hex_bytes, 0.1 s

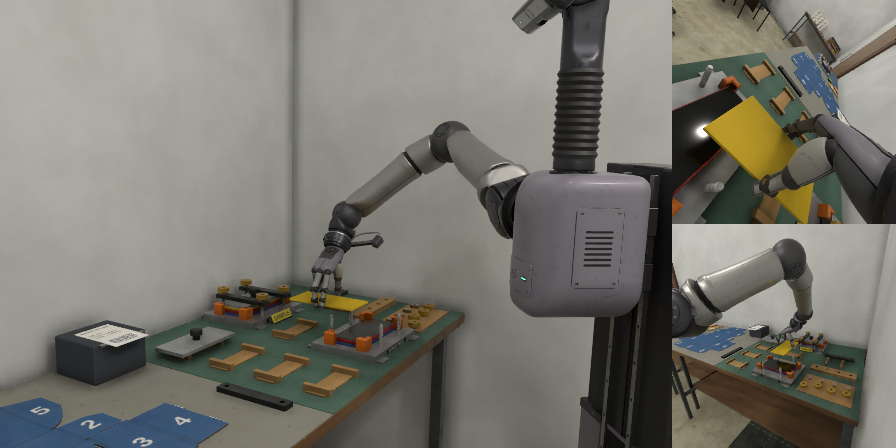R -9 367 1323, 0 100 0, -50 0 -87, 72, tips 12 -2 105, 20 83 106, 5 82 105, -8 36 47. Base. Camera 1307, 0 15 99, 100 -2 0

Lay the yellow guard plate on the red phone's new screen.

87C8208058037FD5B94B4800800800800800800800800800800800800800800800
